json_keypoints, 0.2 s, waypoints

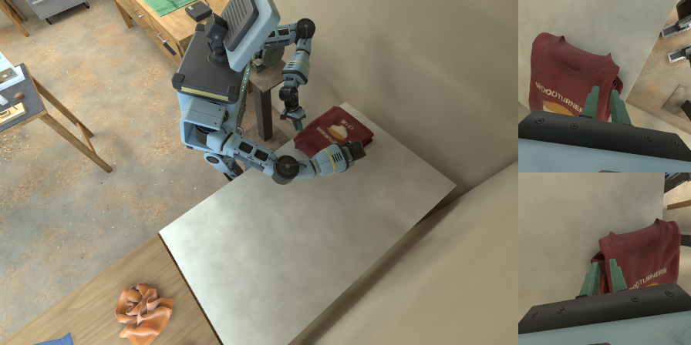R 537 -145 124, -29 26 -92, -69 61 39, 19. L 360 42 122, 32 -25 -91, -72 57 -40, 21. Base. Camera 373 -818 1215, -14 46 -88, 98 17 -7
{"right": {"points": [571.7, -176.1, 234.2, 550.4, -157.1, 116.0, 523.6, -133.2, 131.1]}, "left": {"points": [321.5, 71.9, 231.5, 344.8, 53.6, 113.4, 374.4, 30.0, 130.1]}, "base": [0.0, 0.0, 0.000]}

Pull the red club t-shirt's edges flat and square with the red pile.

{"right": {"points": [568.5, -176.5, 257.6, 554.7, -164.2, 137.2, 525.1, -137.7, 150.6]}, "left": {"points": [328.7, 68.4, 260.3, 344.4, 58.1, 139.8, 379.5, 35.4, 154.5]}, "base": [0.0, -0.1, 0.000]}
